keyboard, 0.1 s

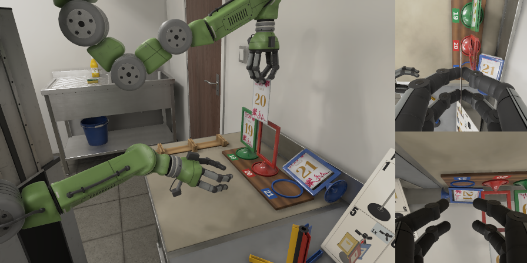R 67 421 627, 87 41 28, -31 0 95, 33, tips 18 -24 146, 18 25 147, -18 24 147, -18 -24 146. L 213 173 834, 1 100 -7, 94 2 33, 0, tips 19 5 145, 18 -5 145, -18 -5 146, -18 6 146. Base. Camera 541, -1 40 92, 100 2 0

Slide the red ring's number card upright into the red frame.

R> x1 L> d10 w3
